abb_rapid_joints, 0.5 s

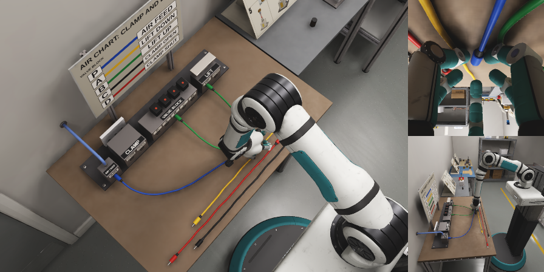R joints 4 64 110 98 -36 -45, 463 -178 876, -4 -58 -81, 53 -70 48, 37, tips 0 -26 146, 26 -6 146, 16 22 147, -15 22 146, -26 -8 146. Torso joints 892. Base. Camera 240 367 2264, 25 -28 -93, -75 -66 0
MoveAbsJ [4.4,63.9,110.4,97.7,-36.2,-45.1], vmax, fine, tool0;
g_MoveTo 36.9;
Set_thumb [0.0,-25.7,146.2];
Set_index [25.9,-6.0,146.2];
Set_middle [15.6,21.9,146.6];
Set_ring [-15.5,21.8,146.4];
Set_little [-25.5,-8.4,146.3];
Set_torso [891.7];
Set_base [0.0,0.0,0.0];

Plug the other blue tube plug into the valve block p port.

MoveAbsJ [-2.1,67.5,109.0,97.6,-45.2,-40.8], vmax, fine, tool0;
g_MoveTo 38.5;
Set_thumb [0.0,-28.1,147.0];
Set_index [26.0,-10.5,147.1];
Set_middle [15.6,22.1,146.6];
Set_ring [-15.5,21.9,146.3];
Set_little [-25.7,-8.3,146.3];
Set_base [0.1,0.0,0.0];
